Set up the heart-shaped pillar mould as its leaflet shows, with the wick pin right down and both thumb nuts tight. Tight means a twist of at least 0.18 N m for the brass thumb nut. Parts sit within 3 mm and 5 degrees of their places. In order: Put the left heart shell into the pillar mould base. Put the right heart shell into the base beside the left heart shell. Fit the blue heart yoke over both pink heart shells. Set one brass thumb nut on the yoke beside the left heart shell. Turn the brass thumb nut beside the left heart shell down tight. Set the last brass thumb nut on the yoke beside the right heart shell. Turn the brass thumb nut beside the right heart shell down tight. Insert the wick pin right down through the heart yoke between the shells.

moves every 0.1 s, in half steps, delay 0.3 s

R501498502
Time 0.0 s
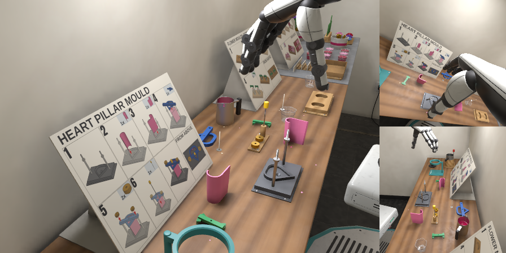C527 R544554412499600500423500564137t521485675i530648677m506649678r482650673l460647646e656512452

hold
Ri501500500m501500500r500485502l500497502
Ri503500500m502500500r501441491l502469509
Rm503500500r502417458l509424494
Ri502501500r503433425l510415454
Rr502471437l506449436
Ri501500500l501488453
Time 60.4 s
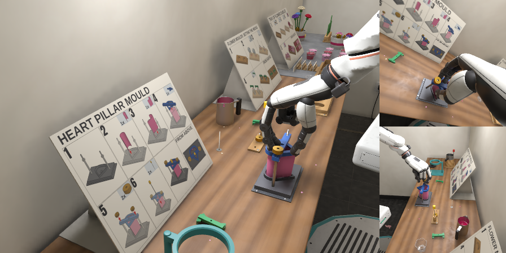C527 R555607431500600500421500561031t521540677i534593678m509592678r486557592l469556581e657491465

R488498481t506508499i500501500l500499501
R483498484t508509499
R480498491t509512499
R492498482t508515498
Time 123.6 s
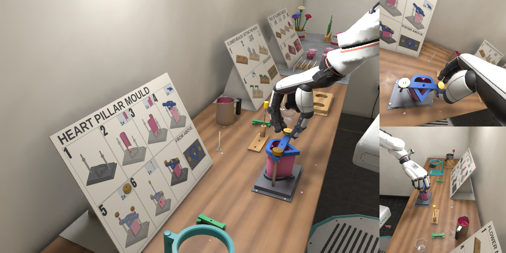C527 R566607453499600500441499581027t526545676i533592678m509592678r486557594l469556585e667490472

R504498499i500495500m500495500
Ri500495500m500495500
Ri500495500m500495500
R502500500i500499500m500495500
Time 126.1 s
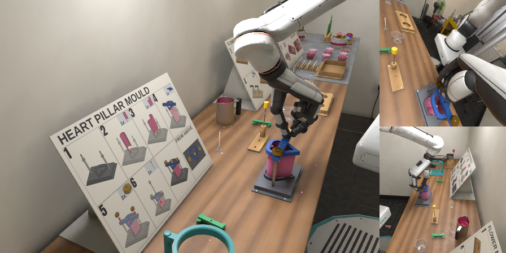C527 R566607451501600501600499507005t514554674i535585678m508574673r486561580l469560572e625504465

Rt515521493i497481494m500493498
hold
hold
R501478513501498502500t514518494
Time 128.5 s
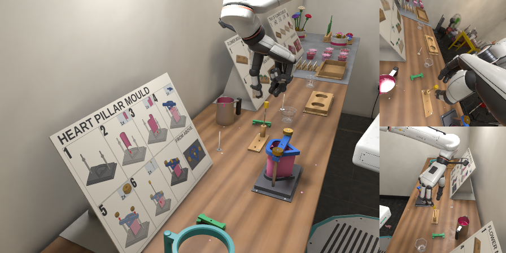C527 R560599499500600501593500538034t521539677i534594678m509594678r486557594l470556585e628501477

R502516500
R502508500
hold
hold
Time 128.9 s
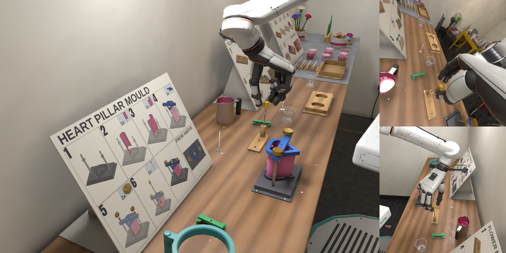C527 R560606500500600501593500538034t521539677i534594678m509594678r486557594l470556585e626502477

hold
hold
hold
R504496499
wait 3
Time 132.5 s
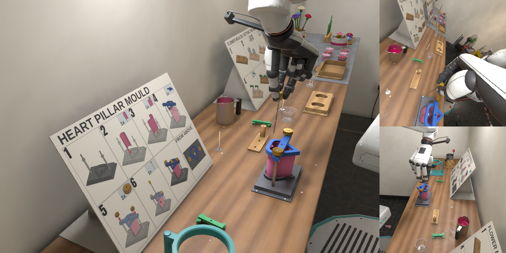C527 R559583458500600501564499577005t522553676i533576677m509580678r486560580l469560572e637498461

R501490469498488501500
R501496486
R501498496t500509497i499497499m500494497
R500498498498498500500t499507498i500498500m500495498
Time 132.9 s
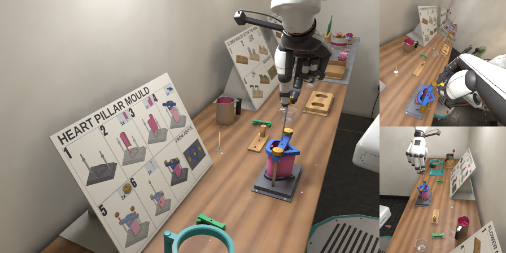C527 R559579441500600502547498588005t522552676i533576677m509580678r486561579l469560572e637499456

hold
hold
Ri499498499
hold
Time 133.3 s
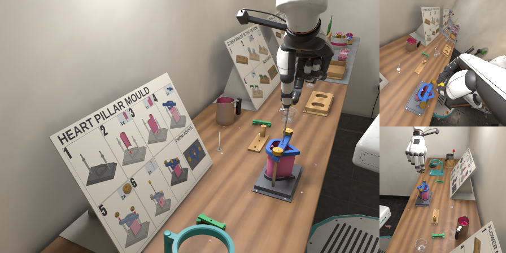C527 R559579440500600501546499589005t522552677i534576678m509580678r486561579l469560572e637499456

hold
hold
R501500502
hold
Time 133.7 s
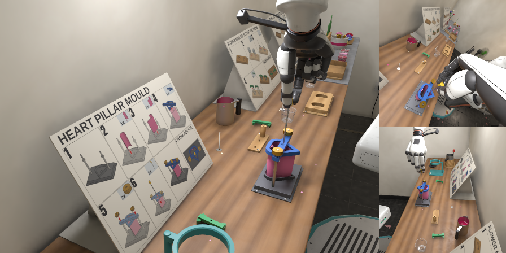C527 R559579440500600501546499589005t521552677i534576678m509580678r486561579l469560572e637499456

R501498502
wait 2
R499504506
R496510509
R496512507
R499512504
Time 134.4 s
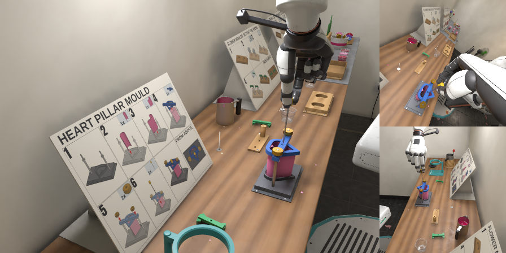C527 R558579440500600501546499589005t521552677i534576678m509580678r486561579l469560572e637499456

R501514502
R504518501t500509497m499494497
R502514500t500510497i499497499m499493497
R501510502t500512496
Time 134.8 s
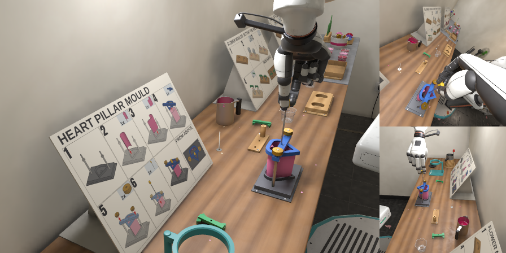C527 R558582441500600501546499589005t521552676i534576678m509580678r486561579l469560572e636499456

R501510502i499496499
hold
Rt500510497i499495498
hold
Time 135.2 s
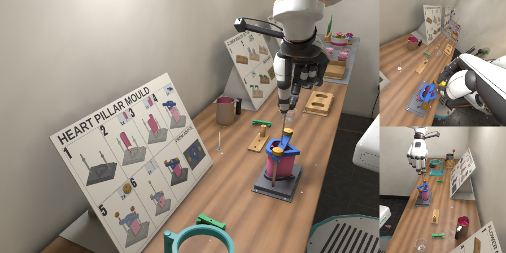C527 R557584441500600501546499589004t521553676i534577678m508580677r486561579l469560572e636499456

R502504500
R502498500502500500500
R502492500
R503492497504500499500t500508498i499496499
R505496495508500500500t500506498i499497499m500495498
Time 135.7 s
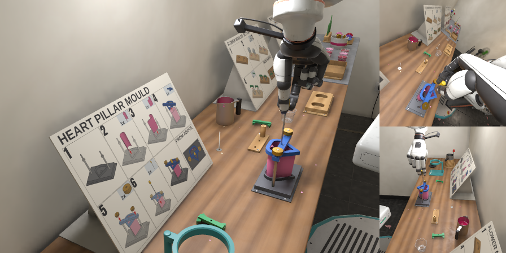C527 R557583441500600501546499589004t521553676i534577678m508580677r486561579l469560572e636499456

R505500495508500500500t500507498
Rt500507498
R502498500
hold
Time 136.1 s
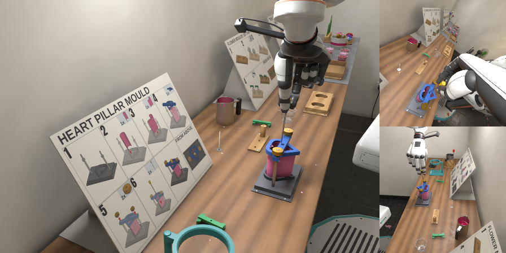C527 R558583440500600505546495589005t521553676i534577678m508580677r486561579l469560572e635500454

hold
R502500500497500497500
R500502500495500495500
R500504502
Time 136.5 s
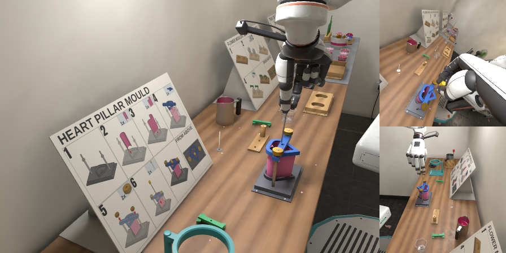C527 R558583440500600506546494589005t521553676i534577678m508580677r486561579l469560572e635500454

R501504502
hold
R502500500
hold
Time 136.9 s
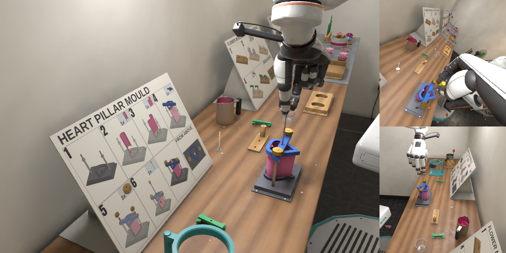C527 R558584440503600504546495589005t521553676i534577678m508580677r486561579l469560572e634501454

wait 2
R501506502
R501514502
R502520500
R502522500
R504530501
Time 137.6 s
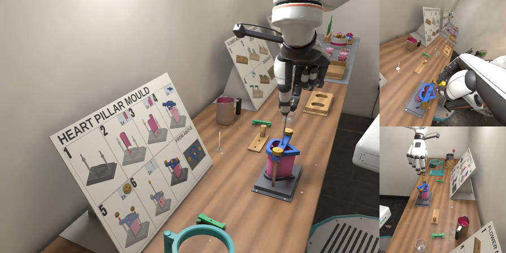C527 R558585440502600504546495589005t521553676i534577678m508580677r486561579l469560572e634501454

R502538500
R502544500
R502546500t500509497i499496498m500494497
R503546503t500510497i499495498m500493497
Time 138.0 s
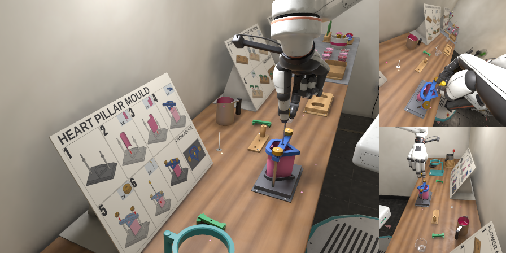C527 R558591440503600504546495589005t521553676i534577678m508580677r486561579l469560572e633502453

R501540502
R501530502t500510497
R502520500
R502516500
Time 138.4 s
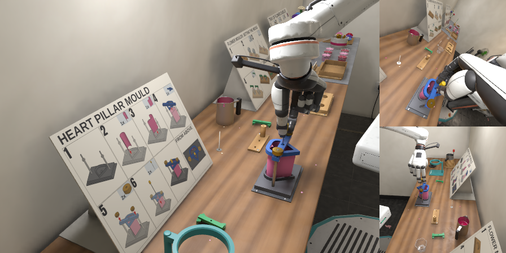C527 R558602440503600504546495589004t521553676i534577678m508580677r486561579l469560572e630503452

R502516500t500506498i499497499m500495498
R501508502
R501504502
Rt500508498i499496499m500494497
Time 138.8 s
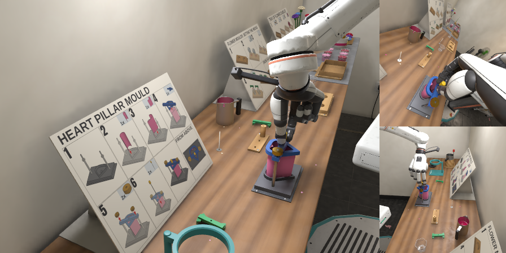C527 R558607440503600504546495589004t521553676i534577678m508580677r486561579l469560572e629504451

Rt500509498m500493497
Rt500507498m500494497
R501502502t500502499i499499499m500498499
R501498502t500499500i500501500m500501500
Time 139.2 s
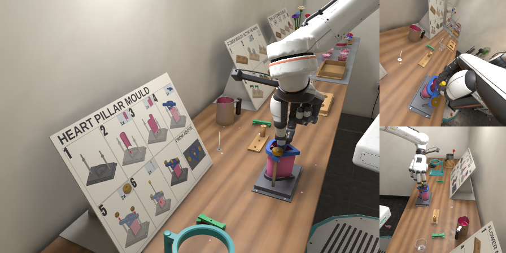C527 R558607440502600504546496589004t521553676i534577678m509580677r486561579l469560572e629504451

Rt500498500i500502500m500501500
Rt500498500i500502500m500502500
Rt500497500i500502500m500502500
Rt500494500i500507500m500506500r500499502l500499502
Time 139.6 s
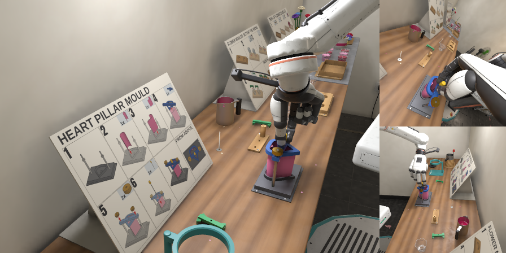C527 R558607440502600504546496589007t521552676i534578678m509581678r486561579l469560572e629504451

Rt500490500i500511500m500508500
Rt500489501i499508500m500506500r500497508l501497507
Rt500491501r500498505l501498504
Rt500494501r500496506l501498507
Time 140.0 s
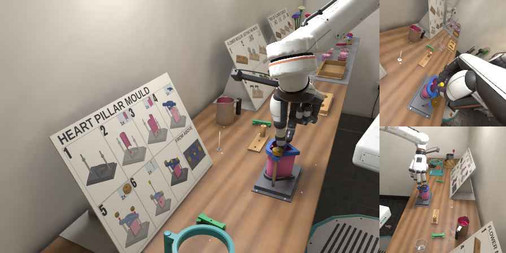C527 R558607440502600504546495589016t521548676i534584678m509586678r486560580l468559573e629504451

R502496500t500492500i500504500m500503500r500497505l501499506
R502478500t500489500i500507500m500507500
R504456501t500493500r500500503
R517440504r500501502l500500501
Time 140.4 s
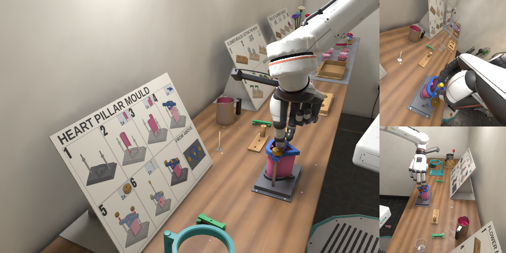C527 R558607440502600504546495589031t521539676i533590678m509591678r486556588l469556580e629504451

R533434508498500501500t500504500
R549430512495500503500t500505500r500501502
R558432516t500505500
R552444515498502501500r500501501
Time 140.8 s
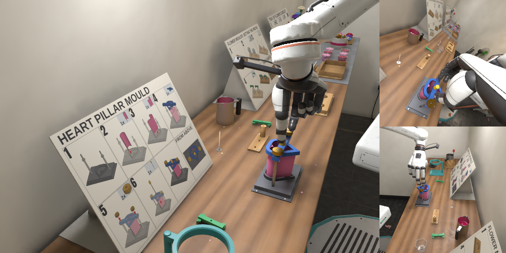C527 R561597440502600504546496589046t521530676i533597678m509597678r486556592l469555584e636500454

R539460509
R521478505
R508494502500500498500
hold
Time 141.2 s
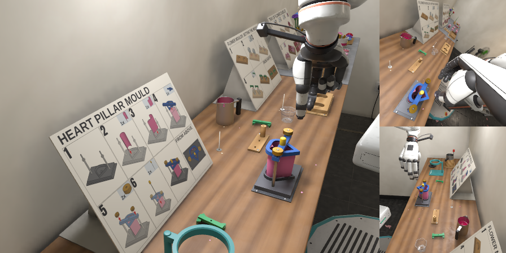C527 R571584443499600500546500589040t521536676i533597678m509597678r486557594l469555584e648494461

hold
hold
hold
hold
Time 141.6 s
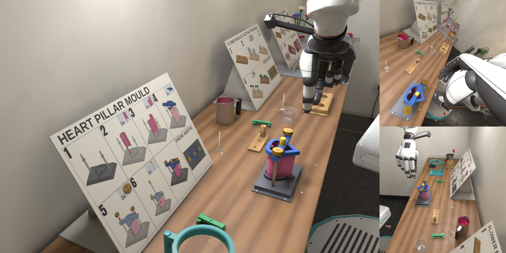C527 R573582443500600500546500589040t521536676i533597678m509597678r486557594l469555584e649494461

hold
hold
hold
hold
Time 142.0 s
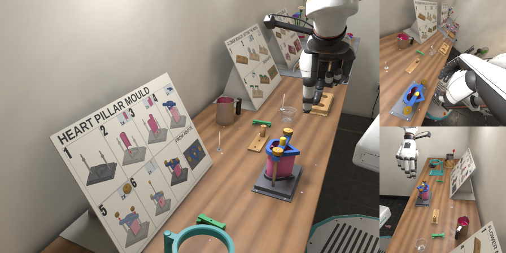C527 R573582443500600500546500589040t521536676i533597678m509597678r486557594l469555584e649494461

hold
hold
hold
hold
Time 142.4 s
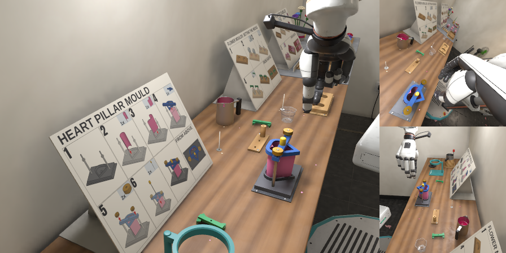C527 R573582443500600500546500589040t521536676i533597678m509597678r486557594l469555584e649494461

done
